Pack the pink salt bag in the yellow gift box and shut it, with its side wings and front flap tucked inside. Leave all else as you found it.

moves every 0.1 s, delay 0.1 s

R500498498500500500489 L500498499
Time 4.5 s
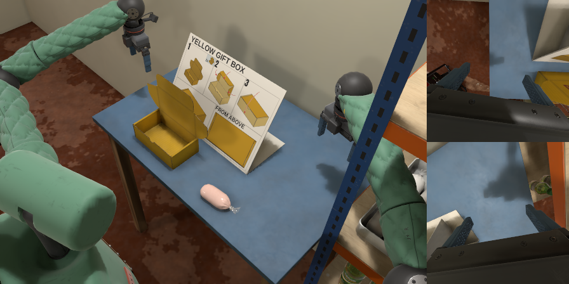C548 R588724444500600500555500416110e590685318 L434726549500600500555500416110e322714508

R503496497502500500500
R509491496505500500479
R519484492509499501500
R528477488514499501495
R534472485517499501500
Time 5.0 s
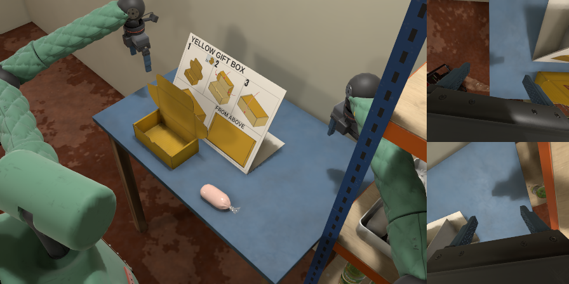C548 R596718441499599513555511417084e592687309 L434726549500600500555500416110e322714508

R537469483519499501500 L499498498
R534471479519499500500
R530474474519499499500
R527475467520500498500e502517452
R524478462519501498500e499515448
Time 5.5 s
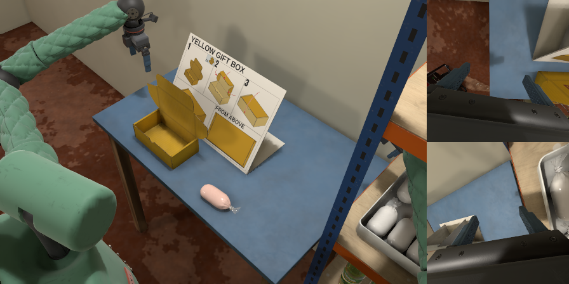C548 R614703428499588547557539428084e594694283 L433726549500600500555500416110e322714508

R519482457517503500500
R514486455514504502500
R511490451511506504500
R506494449508508506500
R502496446505510507500
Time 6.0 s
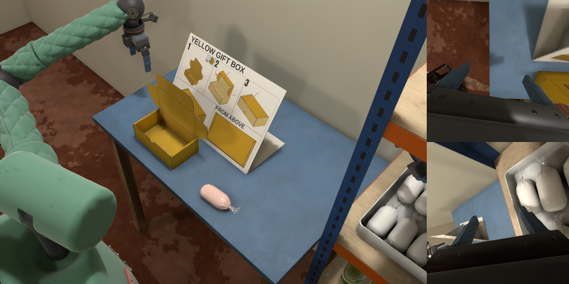C548 R621696403502574567548558434084e589702252 L433726549500600500555500416110e322714508

R497497446503510508500e484507453
R490499447500510507500e482501455
R482502448497511506500
R478503449494511506500
R476503450493511506500
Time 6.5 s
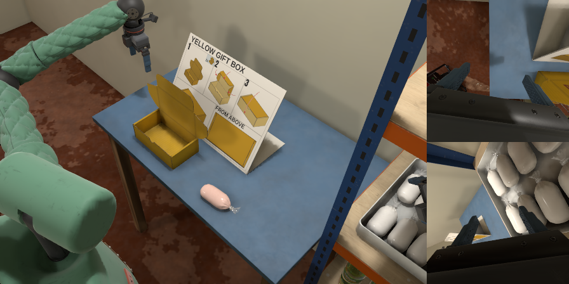C548 R614697374507576565526562426084e578703226 L433725549500600500555500416110e322714508

R475503449492512506500
R474503451492511505500
R470505457491511506500e483498475
R464508466490511507500e488496484
R456510477487510507500e496492496
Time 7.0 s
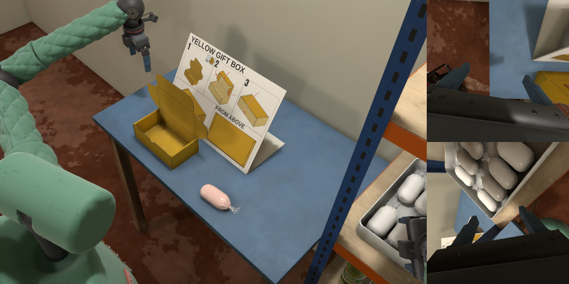C548 R598700350511585551501551414084e567702209 L433725549500600500555500416110e322714508

R449511486485509508500
R449510492486509508500
R451510494486509508500
R459508494488507507500
R471506496492505505500
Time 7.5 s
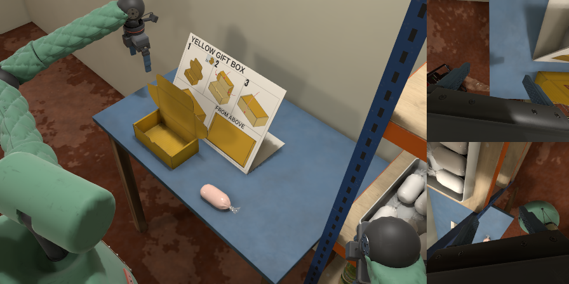C548 R572706345506596526480527406084e570698213 L434726549500600500555500416110e322714508

R483503497495502503500
hold
hold
hold
R499499499
